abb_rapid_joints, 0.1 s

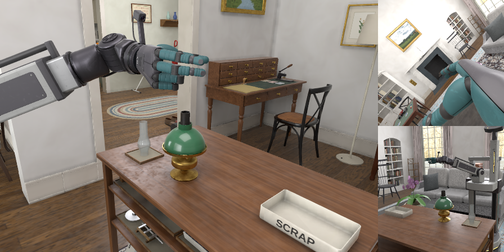R joints 30 111 23 111 56 -32, 524 -450 1323, 72 -69 -9, -69 -72 0, 93, tips 15 -10 122, 24 103 119, 6 105 123, -9 32 79, -18 32 71. Torso joints 636. Base. Camera 190 -849 1384, 58 74 -34, 79 -61 2
MoveAbsJ [29.7,111.4,22.9,110.8,56.0,-32.3], vmax, fine, tool0;
g_MoveTo 93.1;
Set_thumb [15.0,-9.9,122.0];
Set_index [24.1,103.2,119.1];
Set_middle [6.0,105.1,122.9];
Set_ring [-8.8,31.5,78.5];
Set_little [-18.5,32.4,70.8];
Set_torso [636.3];
Set_base [0.0,0.0,0.0];

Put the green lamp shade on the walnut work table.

MoveAbsJ [29.8,111.7,20.7,110.9,56.0,-32.5], vmax, fine, tool0;
Set_thumb [14.8,-9.7,122.0];
Set_index [23.7,103.3,119.1];
Set_middle [5.4,105.1,122.9];
Set_ring [-8.8,31.4,78.0];
Set_little [-17.9,32.6,70.7];
Set_base [24.4,-20.4,0.0];
